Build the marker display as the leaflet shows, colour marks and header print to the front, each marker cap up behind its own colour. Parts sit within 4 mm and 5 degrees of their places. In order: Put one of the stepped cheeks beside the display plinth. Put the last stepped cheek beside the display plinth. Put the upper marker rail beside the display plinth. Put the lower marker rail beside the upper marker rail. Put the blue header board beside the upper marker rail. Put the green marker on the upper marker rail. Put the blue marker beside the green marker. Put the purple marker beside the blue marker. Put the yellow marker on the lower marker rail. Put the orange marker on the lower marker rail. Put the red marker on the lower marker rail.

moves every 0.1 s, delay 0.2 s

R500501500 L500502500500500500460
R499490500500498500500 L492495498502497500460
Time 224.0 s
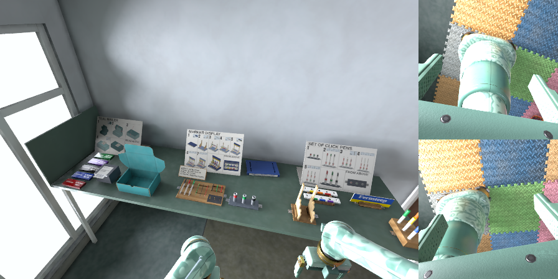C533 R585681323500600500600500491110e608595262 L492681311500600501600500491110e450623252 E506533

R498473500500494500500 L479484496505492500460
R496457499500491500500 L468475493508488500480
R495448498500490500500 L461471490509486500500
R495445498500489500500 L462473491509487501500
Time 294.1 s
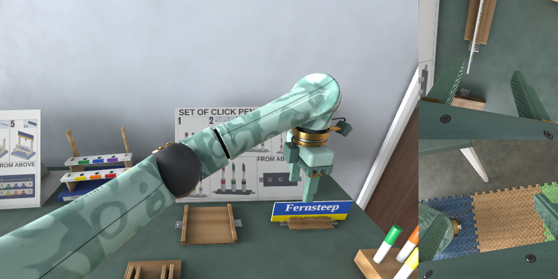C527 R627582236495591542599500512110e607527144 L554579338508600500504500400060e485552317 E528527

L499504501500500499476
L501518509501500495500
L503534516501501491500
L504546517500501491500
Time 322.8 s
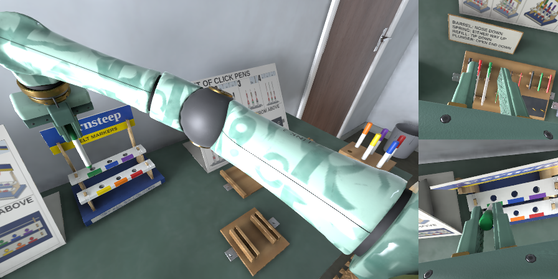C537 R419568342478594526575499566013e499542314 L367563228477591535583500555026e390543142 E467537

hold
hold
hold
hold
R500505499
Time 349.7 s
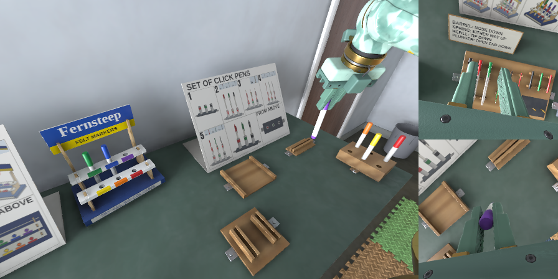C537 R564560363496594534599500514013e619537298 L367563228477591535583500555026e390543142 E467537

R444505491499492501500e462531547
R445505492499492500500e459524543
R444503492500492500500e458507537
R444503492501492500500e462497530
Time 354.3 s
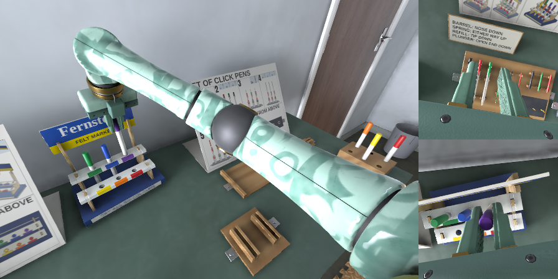C537 R436577358477594526575500566013e512557324 L367563228477591535584500555026e390543142 E467537

R500529500
R500519500
R500509499
hold
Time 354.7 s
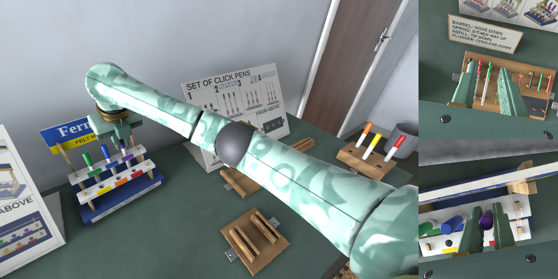C537 R435589358477594526575501566013e514563323 L367563228477591535584500555026e390543142 E467537

hold
hold
R501502500500499500517
hold
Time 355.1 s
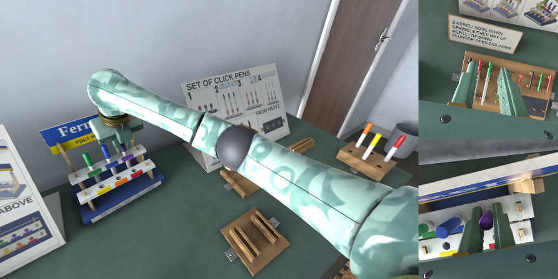C537 R435591358477594526575500566013e514564323 L367563228477591535584500555026e390543142 E467537

hold
R500500500
hold
hold
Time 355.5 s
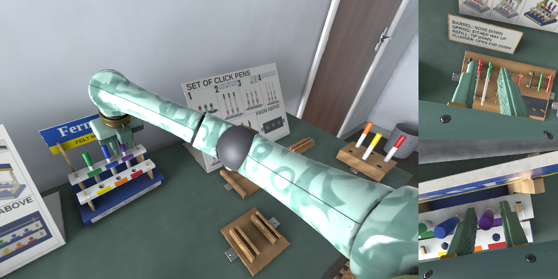C537 R436591358477594526575500566030e514564324 L367563228477591535584500555026e390543142 E467537

hold
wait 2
R499500499
hold
hold
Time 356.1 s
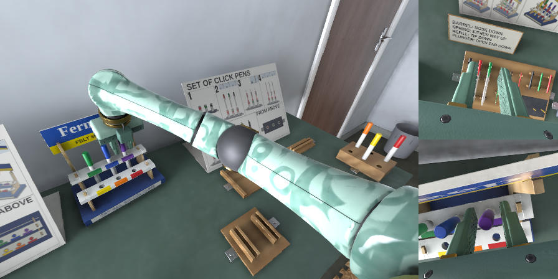C537 R435591358477594526575500566030e514564323 L367563228477591535584500555026e390543142 E467537

hold
R503487497
R507472494
R515463494500501500500
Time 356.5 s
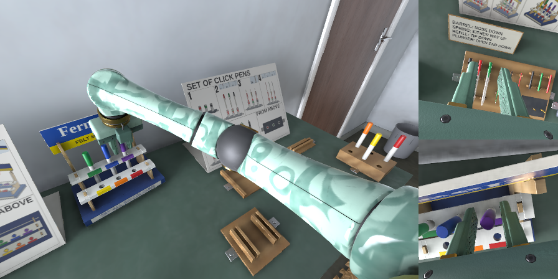C537 R436587357477594526575500567030e514563324 L367563228477591535584500555026e390543142 E467537

R523465496499502500506
R537477499499503500500
R550490501500504499500
R558500503500505499500
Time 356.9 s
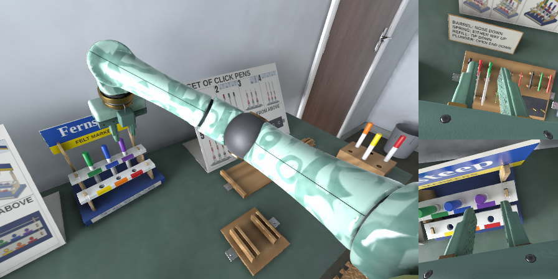C537 R445575356477594526576501565036e522558328 L367563228477591536584500555026e390543142 E467537

R559503503499505499500
R559503503499505499500
R559503502499505499500e554496505
R560504502499506499500e553496501
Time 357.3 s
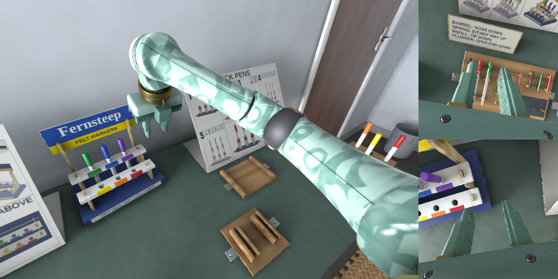C537 R472575357479594529581500559036e544559334 L367563228477591536584500555026e390543142 E467537

R560504502499506499500e554494498
R559503503499505500500e554493494
R559504503499505500500e553492490
R559503502499505499500e552491486
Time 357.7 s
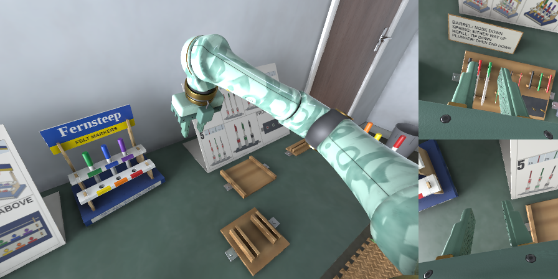C537 R493575358481594530585501553036e567560333 L367563228477591535584500555026e390543142 E467537

R559503502499505499500
R559503502499505499500
R560504503500505499500
R560504503500505500500
